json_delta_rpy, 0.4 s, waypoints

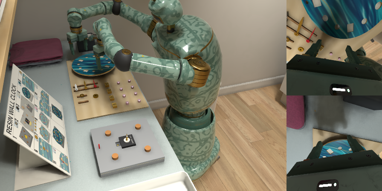R 586 -383 70, 1 1 -100, -90 -43 -1, 80. L 472 -137 91, -1 2 -100, -90 -43 0, 79. Base. Camera 668 1103 820, -25 -76 -60, -95 31 1

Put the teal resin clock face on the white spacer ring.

{"right": {"position": {"x": -0.3, "y": 0.6, "z": -2.0}}, "left": {"position": {"x": 0.2, "y": -7.0, "z": -27.5}, "rotation": {"roll": -0.4, "pitch": -0.5, "yaw": -0.9}}, "base": {"forward": 0.2, "left": -0.2, "turn_left": 0.0}}
